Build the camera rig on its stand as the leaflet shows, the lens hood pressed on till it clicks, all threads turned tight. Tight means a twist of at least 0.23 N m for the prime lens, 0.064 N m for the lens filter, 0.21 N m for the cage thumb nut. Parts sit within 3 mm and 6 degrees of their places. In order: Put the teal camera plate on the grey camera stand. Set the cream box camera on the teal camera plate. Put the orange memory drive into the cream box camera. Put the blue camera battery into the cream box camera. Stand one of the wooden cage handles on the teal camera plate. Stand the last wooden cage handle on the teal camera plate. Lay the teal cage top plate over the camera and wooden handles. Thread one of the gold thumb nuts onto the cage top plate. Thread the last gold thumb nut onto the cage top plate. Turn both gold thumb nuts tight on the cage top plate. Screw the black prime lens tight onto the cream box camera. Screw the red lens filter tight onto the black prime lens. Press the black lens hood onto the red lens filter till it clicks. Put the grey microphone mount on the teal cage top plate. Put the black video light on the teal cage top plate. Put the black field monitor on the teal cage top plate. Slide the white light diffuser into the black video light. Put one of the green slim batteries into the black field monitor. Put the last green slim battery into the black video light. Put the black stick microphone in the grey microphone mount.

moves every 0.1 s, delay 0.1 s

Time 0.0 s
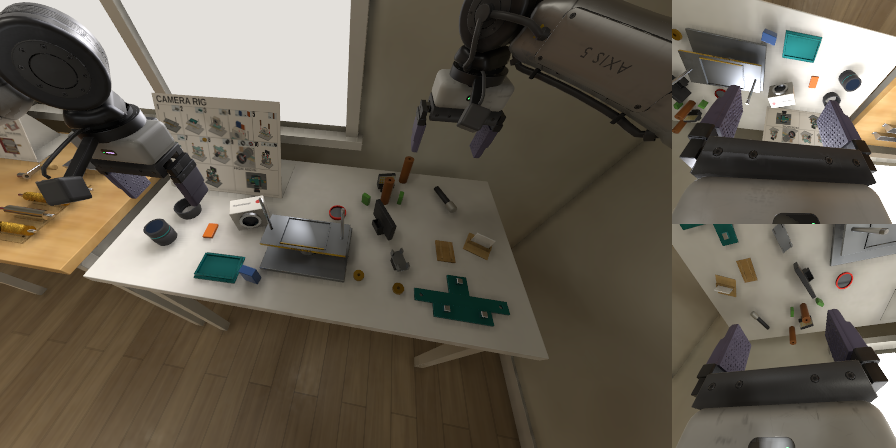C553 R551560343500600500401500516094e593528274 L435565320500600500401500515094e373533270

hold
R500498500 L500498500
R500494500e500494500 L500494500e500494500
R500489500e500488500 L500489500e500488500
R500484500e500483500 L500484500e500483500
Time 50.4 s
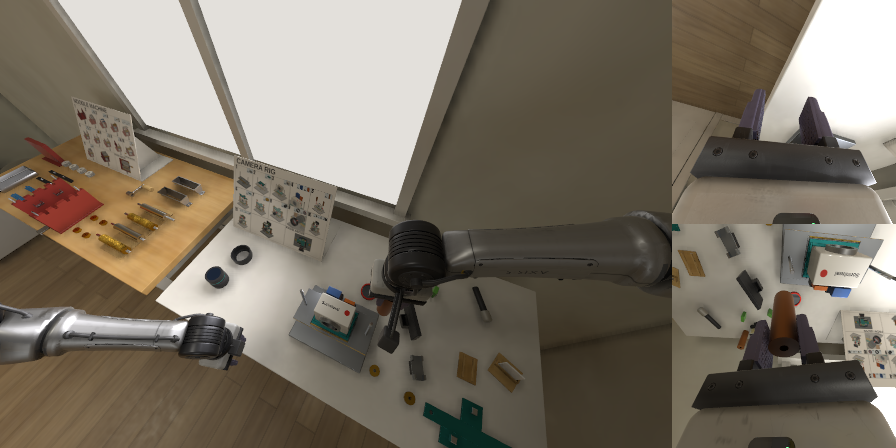C553 R529615293500600500401500517031e604544274 L434675278500600500516500599045e364586269

R494518495
R499510499
R500503500
hold
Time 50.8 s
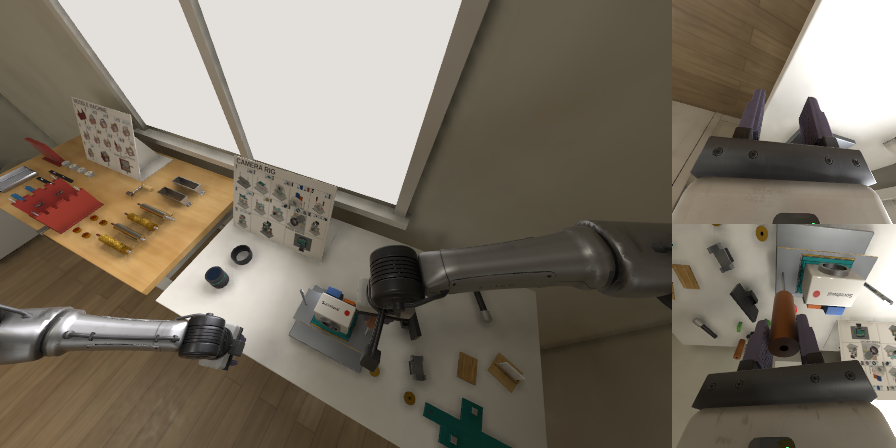C553 R524623289500600500401500517031e600548278 L434675278500600500516500599045e364586269

hold
R500504500
R500508500
R500510500
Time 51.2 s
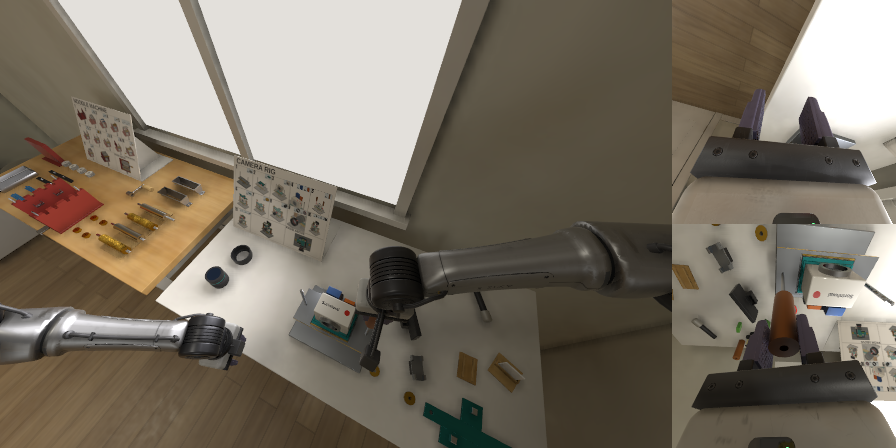C553 R524624289500600500401500517031e600548278 L434675278500600500516500599045e364586269

R500509500
R500505500500500499500
R500502500
hold
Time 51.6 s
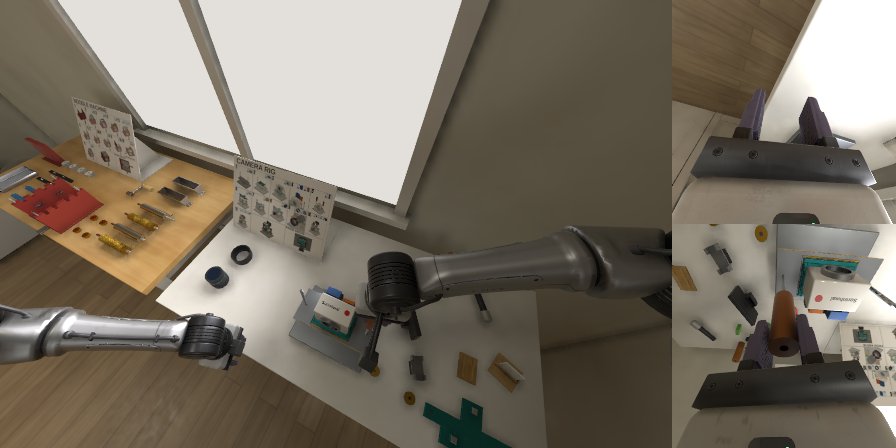C553 R524627289500600500401500517031e600551279 L434675278500600500516500599045e364586269

hold
R500513500e497507503
R500528500e495515506
R500537500e494522507
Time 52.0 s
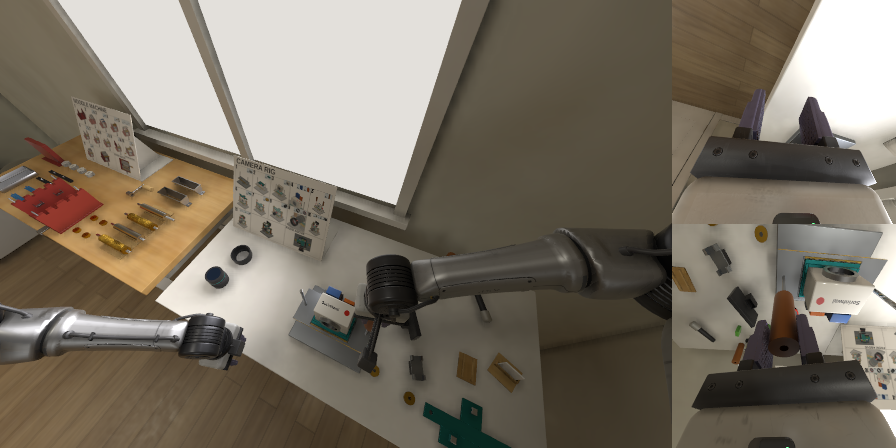C553 R524631289501600500401501517031e599552280 L434675278500600500516500599045e364587269

R500540500e494526507
R500540500e494527506
R500538500e494526505
R500531500e496522503
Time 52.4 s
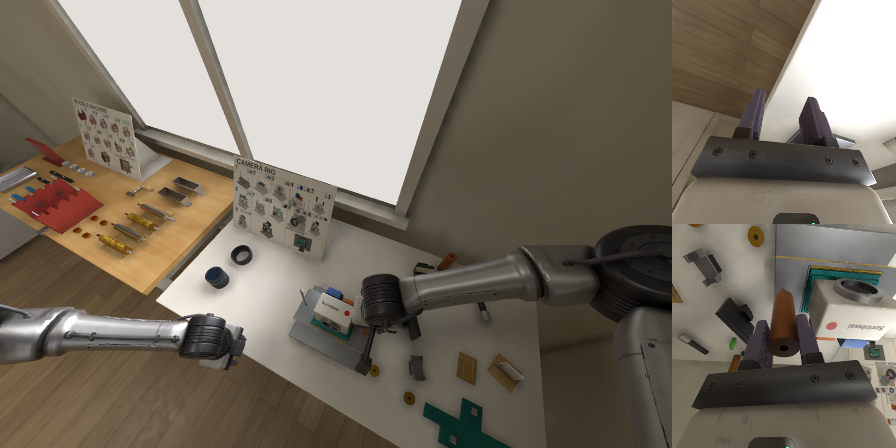C553 R524649289501600500401501517031e596563283 L434675278500600500516500599045e364587269

R500521500e497513502
R500511500e498507501
hold
hold
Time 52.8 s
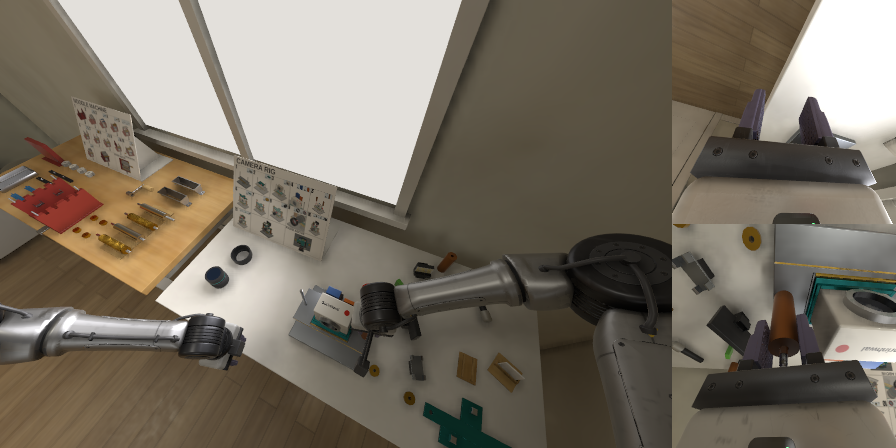C553 R524656289500600500401500517031e595569284 L434675278500600500516500599045e364586269

R500502500
R500502500500500500510
R500502500500500500509
hold
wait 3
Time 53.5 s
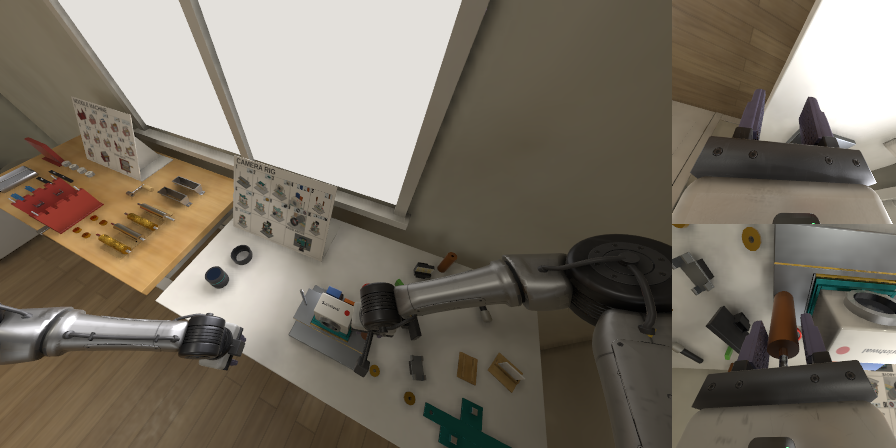C553 R524657289500600500401500517040e595569284 L434675278500600500516500599045e364586269

R500497500
R500488500
R500477501
R500467501
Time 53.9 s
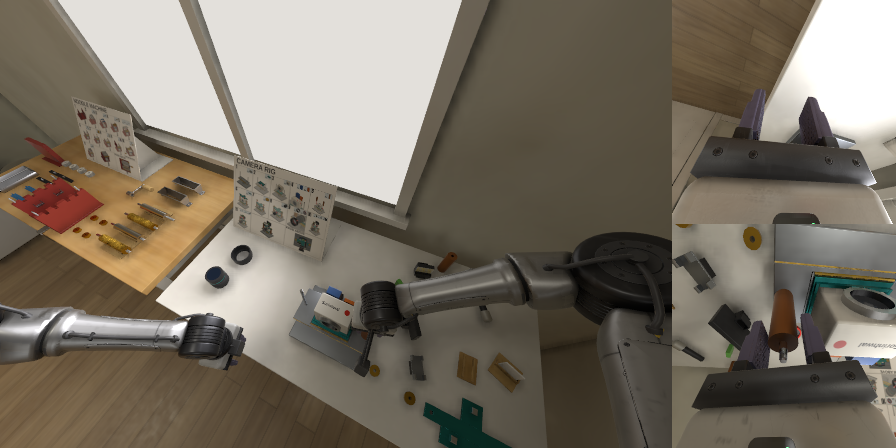C553 R524653289500600500401500517040e595568284 L434675278500600500516500599045e364586269

R500460500
R500455500
R500453500e505468492
R500461500e506472492
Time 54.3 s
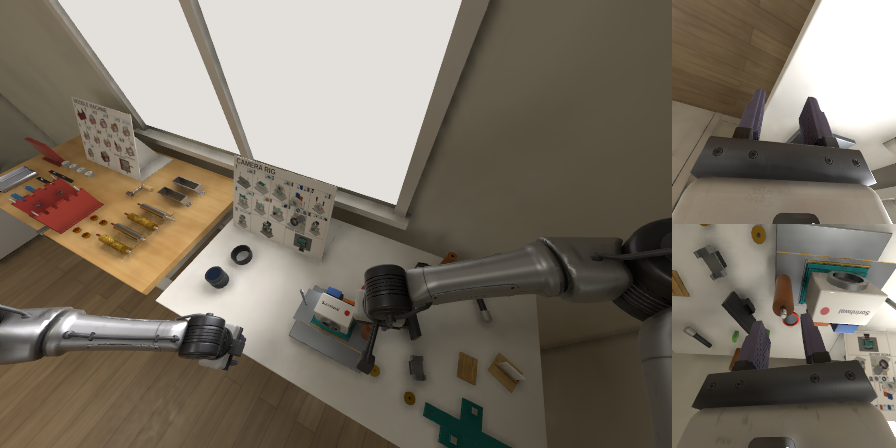C553 R524635289500600500401500517040e598557281 L434675278500600500516500599045e364586269

R500472500e504482494
R500486500e502492497
R500496500e501496499
hold
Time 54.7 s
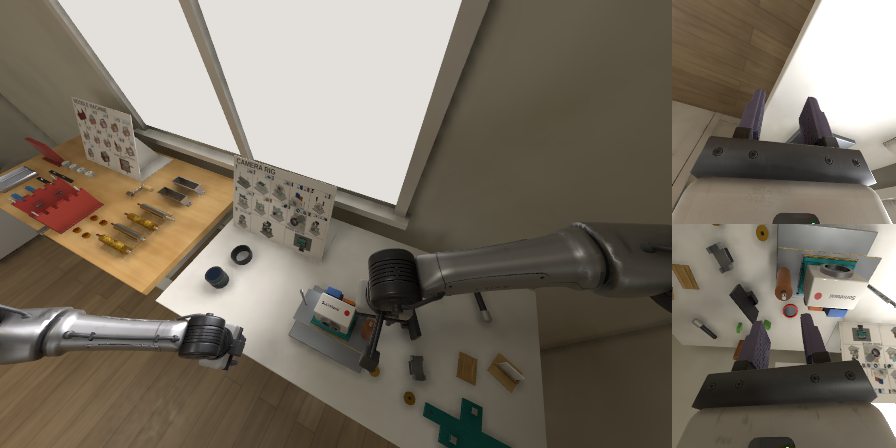C553 R524625289500600500401500517040e600549279 L434675278500600500516500599045e364586269

hold
R510505508500500500512
R521509516500501500500
R532514524500502500500
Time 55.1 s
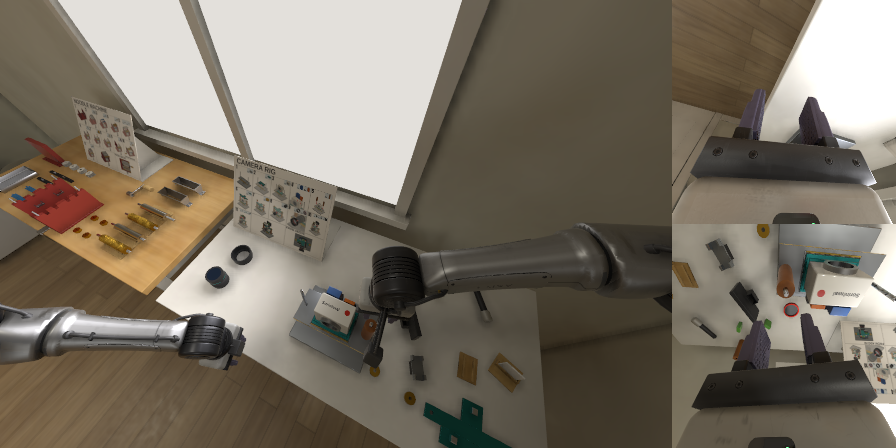C553 R527626291500600500401500517040e601549278 L434675278500600500516500599045e364586269

R539516530500503500500
R543518533500504500500
R544519533500504500500
R543519533500505500500e517511489
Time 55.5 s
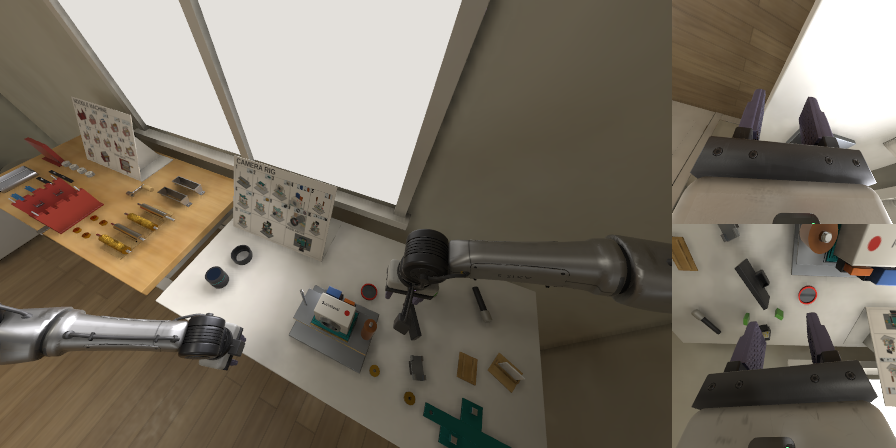C553 R544633304500600500402500522052e611555273 L434675278500600500516500599045e364586269

R543518533500505500500e512511492
R543518534501505500500e509512494
R543519533501505500500 Le501498502
R543518533501504499500
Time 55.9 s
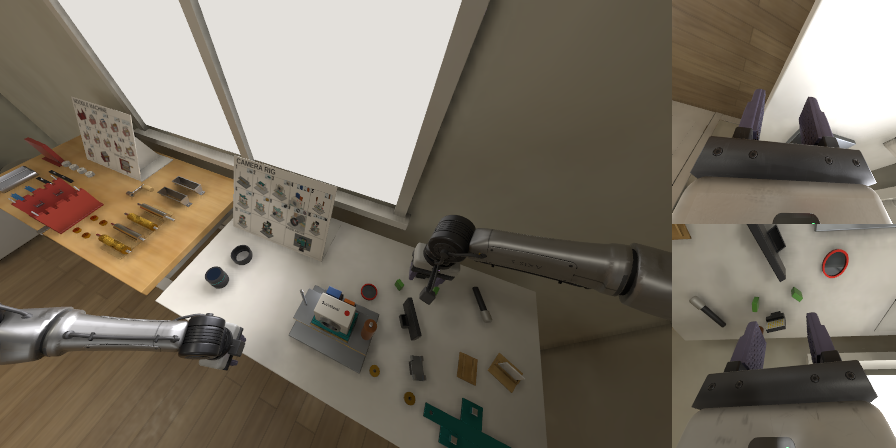C553 R566643321500600499405500530052e618562268 L434675278500600500516500599045e364586269

R543518534500504499500
R543518534500505500500
R543518533501505500500
R542520533501504500500
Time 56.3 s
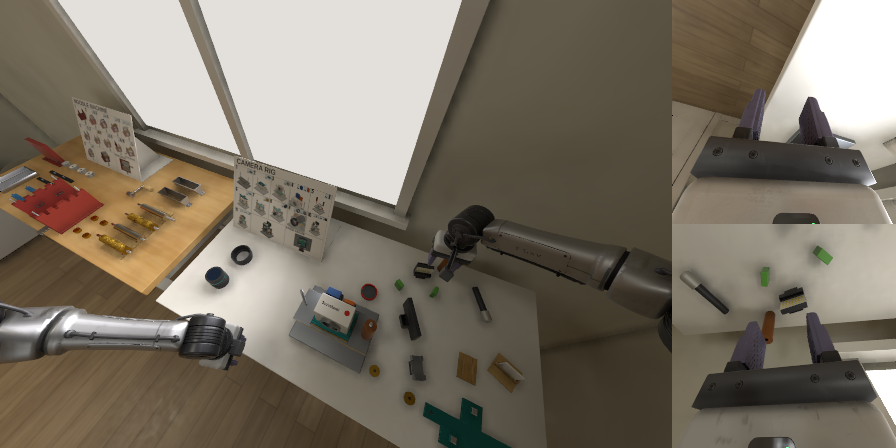C553 R583650334500600499407500536052e618568269 L434675278500600500516500599045e365586269

R540522532501504500500
R534523528501503499500
R527523522500502499500
R516521514
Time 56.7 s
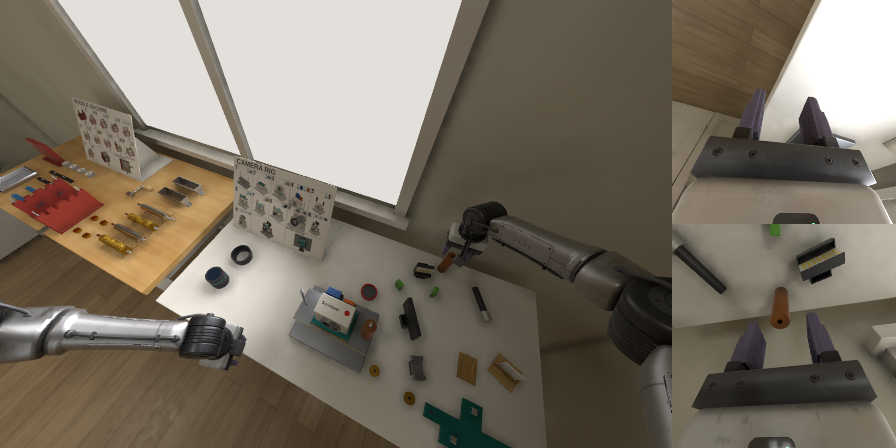C553 R599659346500600499408500540052e613578272 L434675278500600500516500599045e364586269

R506518506
R500511502
R499504501
R499499501501500500500
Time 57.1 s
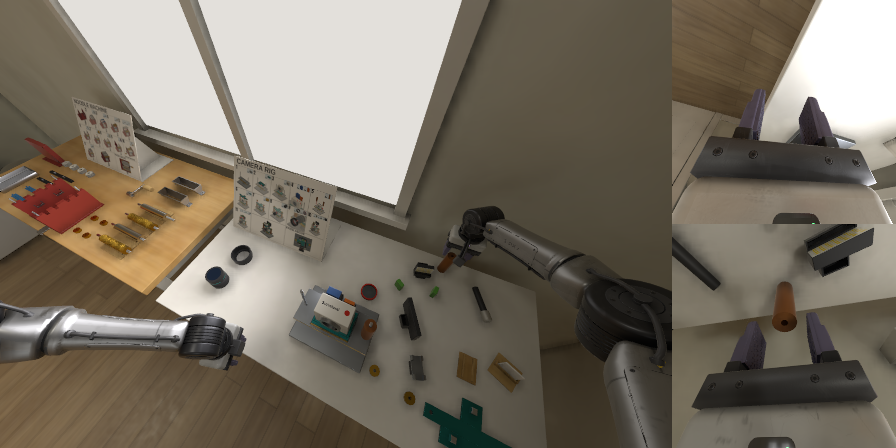C553 R602666349500600499409501541052e608585275 L434675278500600500516500599045e365586269

R500499501
R500502500
R499511500
R500520500
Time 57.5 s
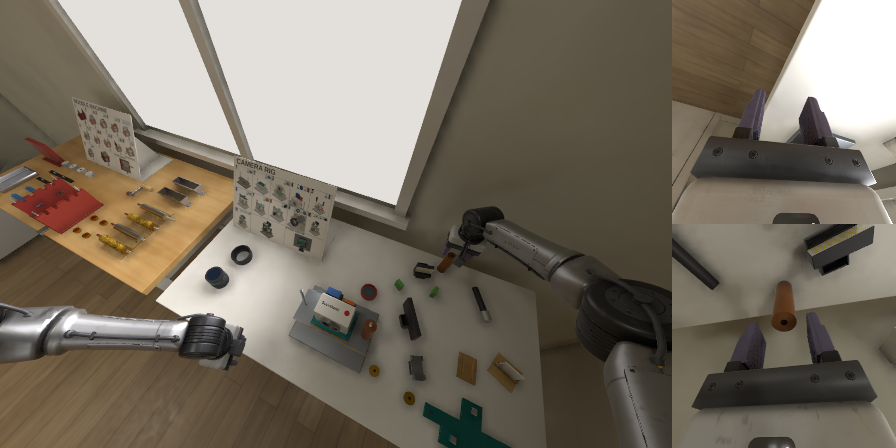C553 R602667349500600500409500541052e608585275 L434675278500600500516500599045e364586269

R500524500
R500521500
R500513500
hold
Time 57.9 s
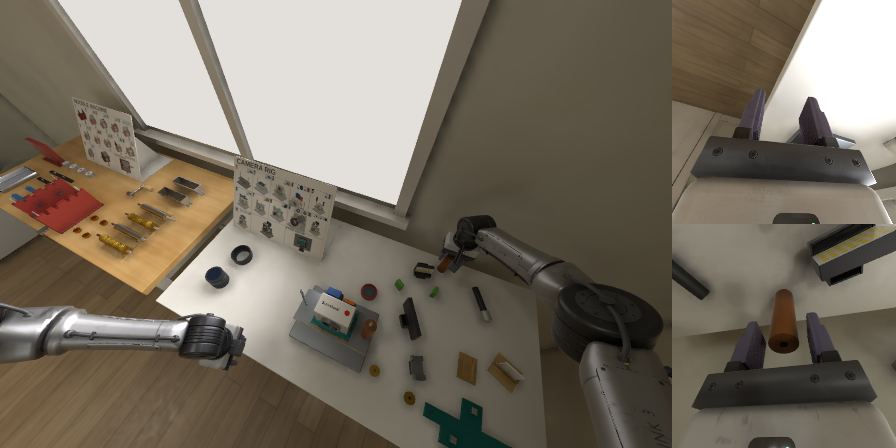C553 R602676349500600500409500541052e604592276 L434675278500600500516500599045e365586269

hold
R501499500500500500460
R500500500500500500460
R500500500500500500460
hold
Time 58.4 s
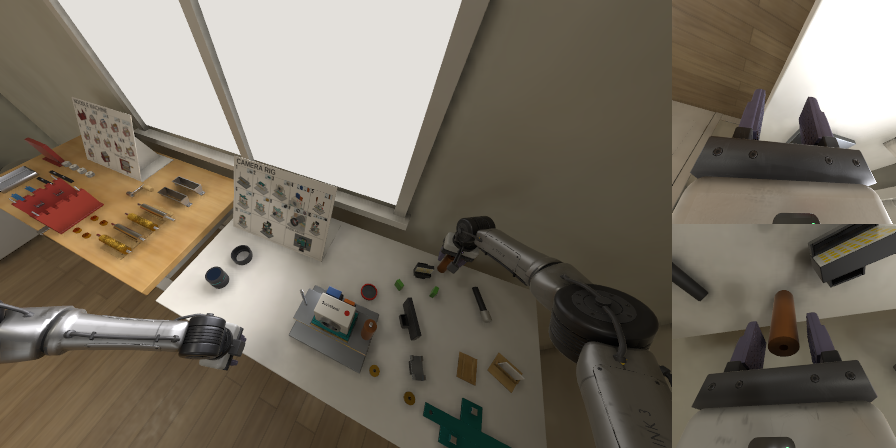C553 R602676349500600500409500541047e604593276 L434675278500600500516500599045e364586269

R500500500500500500460
R500500500500500500466
hold
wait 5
R500485500
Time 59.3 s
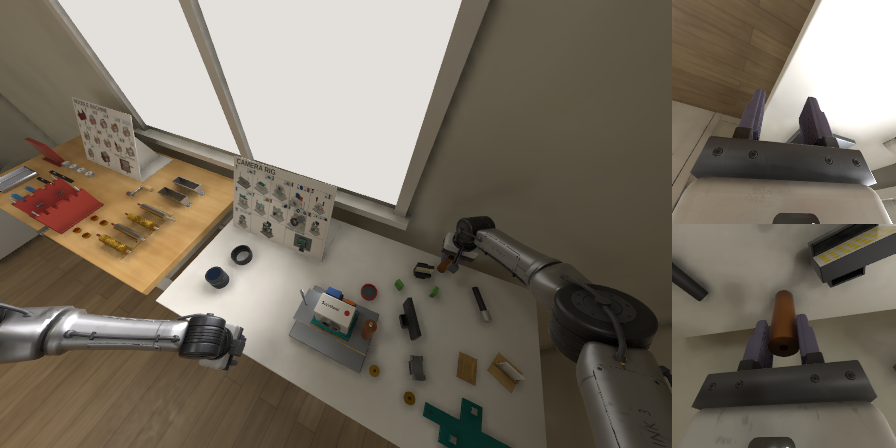C553 R602676349500600500409500541031e604593276 L434675278500600500516500599045e364586269

R500469500
R501454501
R500445500e518462493
R500440500e515459494
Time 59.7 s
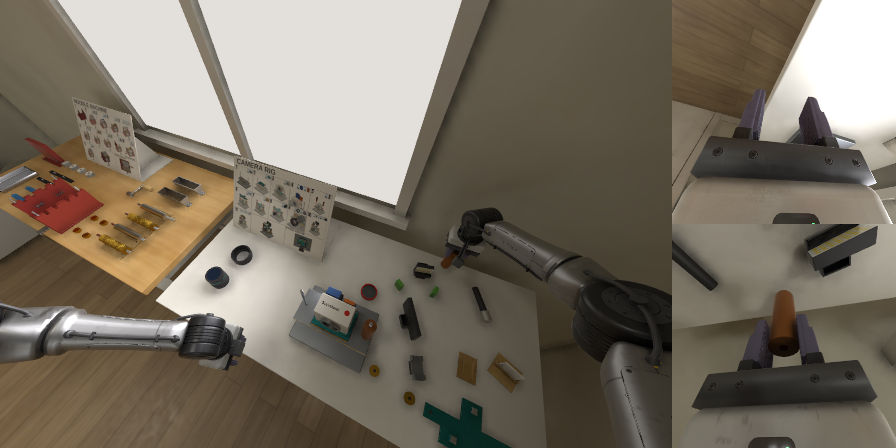C553 R602664349500600500409500541031e609585275 L434675278500600500516500599045e364586269

R500439500
R500440500
R500439500
R500439500
